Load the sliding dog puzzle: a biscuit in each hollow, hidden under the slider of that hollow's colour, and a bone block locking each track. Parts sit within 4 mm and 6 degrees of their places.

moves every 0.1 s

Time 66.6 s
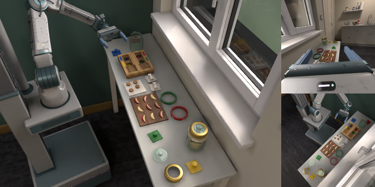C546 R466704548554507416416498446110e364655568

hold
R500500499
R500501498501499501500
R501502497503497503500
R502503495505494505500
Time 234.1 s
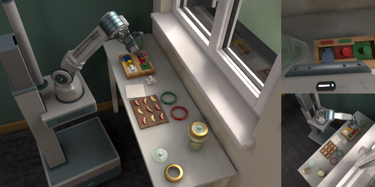C546 R499763596548587514529500404000e464657519

hold
R500501500
hold
R499500500
R498500501
R498500501
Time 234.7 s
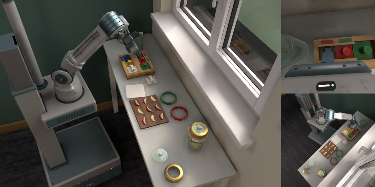C546 R499763596548587514529500404000e465657519

R498500501
hold
hold
R500497500
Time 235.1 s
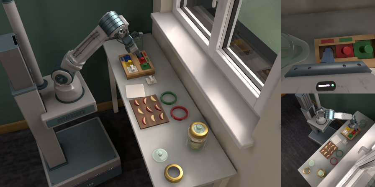C546 R498763596548587514529500404000e464657519

R500493500
R500485500
R500479499
R500474496e487487488
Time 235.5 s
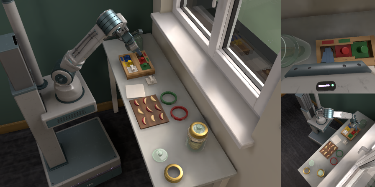C546 R498758596548587514529500404000e461654518

R499474492500500500536
R499481482500500501500
R498489473500500502500
R499495470499500502500
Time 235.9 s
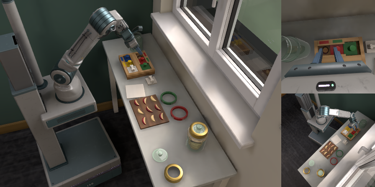C546 R498750592547587515529500404036e455648511

R499498473499500502500
R501502483
R503505491
R503506498
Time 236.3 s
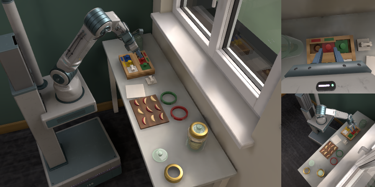C546 R498750582545588514529500404036e452646506

hold
hold
R500500500
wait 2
R501500495
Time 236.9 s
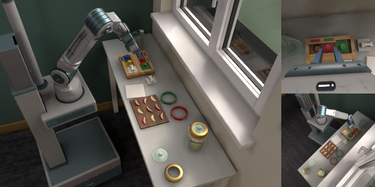C546 R498751582545588514529500404036e452647506

R503500490e499500490
R505499482
R507499475
R509500472
